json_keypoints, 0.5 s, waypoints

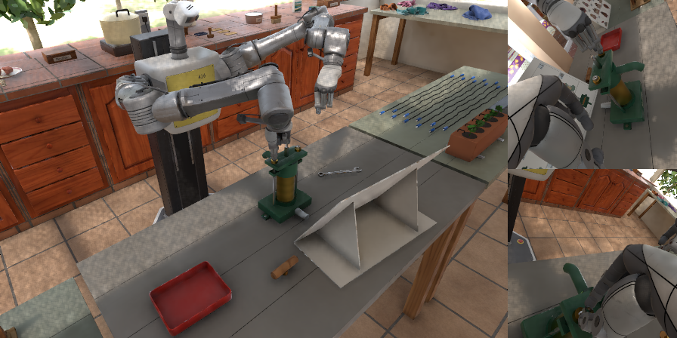R 658 -61 230, -1 0 -100, -60 80 1, 1, tips 17 38 134, 17 62 136, 7 49 68, -11 47 60. L 603 203 264, 0 -1 -100, -49 87 -1, 14, tips 16 -30 122, 18 -72 124, 7 -47 80, -11 -44 71. Base. Camera 1269 -652 765, -63 53 -57, 65 76 -3
{"right": {"points": [658.8, -61.1, 349.7, 664.2, -69.1, 229.6, 651.5, -52.4, 229.8], "thumb": [16.6, 38.4, 133.9], "index": [17.4, 62.5, 135.5], "middle": [7.3, 48.6, 67.8], "ring": [-10.6, 46.9, 60.2]}, "left": {"points": [603.0, 203.6, 384.4, 595.2, 217.6, 264.3, 611.5, 188.3, 264.5], "thumb": [16.2, -29.7, 122.4], "index": [17.5, -72.3, 123.9], "middle": [7.1, -46.8, 80.0], "ring": [-10.7, -43.6, 70.8]}, "base": [0.0, 0.0, 0.000]}

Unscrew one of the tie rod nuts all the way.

{"right": {"points": [658.1, -62.3, 349.8, 663.1, -70.0, 229.8, 651.0, -54.1, 229.9], "thumb": [17.6, 50.0, 130.3], "index": [18.9, 50.7, 131.2], "middle": [7.2, 48.0, 68.1], "ring": [-10.6, 46.2, 60.5]}, "left": {"points": [602.9, 203.3, 384.5, 595.0, 217.5, 264.4, 611.5, 187.8, 264.6], "thumb": [16.4, -30.2, 122.4], "index": [17.3, -72.1, 123.8], "middle": [7.1, -46.9, 79.4], "ring": [-10.7, -43.7, 70.5]}, "base": [-0.1, 0.0, 0.000]}
